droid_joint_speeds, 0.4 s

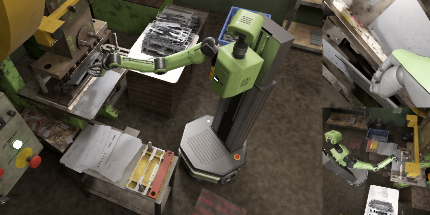R joints 44 32 70 -75 -159, 673 -557 864, 77 -63 -10, -16 -4 -99, 0, tips 16 41 124, 21 52 125, 3 51 125, -12 50 120. Torso joints 528. Base. Camera 848 658 1978, -30 -53 -79, -88 48 1

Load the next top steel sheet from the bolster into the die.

[-0.05, -0.02, -0.06, 0.09, 0.04, 1.00, -0.003, 0.000, -0.001, 0.000, 0.000, 0.000, 0.000, 0.000, 0.000, 0.000, -0.003, 0.000, 0.000, 0.000, 0.000, 0.000]
